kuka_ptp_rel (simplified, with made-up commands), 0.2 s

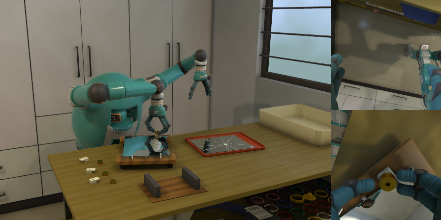R joints 130 42 -78 106 -77 88 -108, 428 20 63, 0 0 -100, 94 34 0, 29, tips 0 -24 129, 12 22 130, -12 23 131. L joints 127 137 -70 127 -61 109 -67, 270 450 171, -1 0 -100, 0 -100 0, 126, tips 0 75 145, 12 -74 147, -12 -74 147. Torso joints 340. Base. Camera 1829 -1001 640, -77 59 -26, 61 79 0

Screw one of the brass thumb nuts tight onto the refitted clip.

R: PTP_REL {A1 -1.96, A2 -0.35, A3 2.32, A4 0.14, A5 -1.36, A6 1.79, A7 -23.46}
R: GRIP(18.8)
R: SET_thumb({thumb_x 0.0, thumb_y 5.9, thumb_z -0.1})
R: SET_index({index_x 0.0, index_y -4.8, index_z 0.0})
R: SET_middle({middle_x 0.0, middle_y -6.1, middle_z -0.9})
